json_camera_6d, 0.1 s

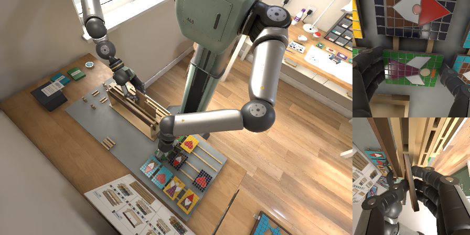R -178 -97 810, 47 76 45, 53 -64 55, 1, tips 0 -10 144, 23 8 146, 0 8 147, -23 9 147. L -53 168 887, -10 48 87, -61 66 -44, 83, tips 0 52 145, 23 -48 146, 0 -48 146, -23 -49 146. Base. Camera 1742, 11 -50 -86
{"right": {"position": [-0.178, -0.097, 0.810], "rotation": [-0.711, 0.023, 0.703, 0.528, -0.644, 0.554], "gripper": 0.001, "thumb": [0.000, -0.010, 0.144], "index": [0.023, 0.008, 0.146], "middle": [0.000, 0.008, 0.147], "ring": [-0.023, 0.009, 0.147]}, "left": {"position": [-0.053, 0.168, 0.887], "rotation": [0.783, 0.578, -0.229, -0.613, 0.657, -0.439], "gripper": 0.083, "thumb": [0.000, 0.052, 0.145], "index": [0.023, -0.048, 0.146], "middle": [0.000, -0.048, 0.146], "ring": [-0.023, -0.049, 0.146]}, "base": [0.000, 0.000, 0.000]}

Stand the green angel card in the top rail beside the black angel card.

{"right": {"position": [-0.181, -0.092, 0.811], "rotation": [-0.669, -0.017, 0.743, 0.560, -0.669, 0.490], "gripper": 0.000, "thumb": [0.000, -0.004, 0.141], "index": [0.023, 0.004, 0.145], "middle": [0.000, 0.004, 0.145], "ring": [-0.023, 0.004, 0.145]}, "left": {"position": [-0.052, 0.164, 0.879], "rotation": [0.778, 0.582, -0.236, -0.619, 0.648, -0.444], "gripper": 0.068, "thumb": [0.000, 0.019, 0.141], "index": [0.023, -0.031, 0.145], "middle": [0.000, -0.031, 0.145], "ring": [-0.023, -0.030, 0.145]}, "base": [0.000, 0.000, 0.000]}
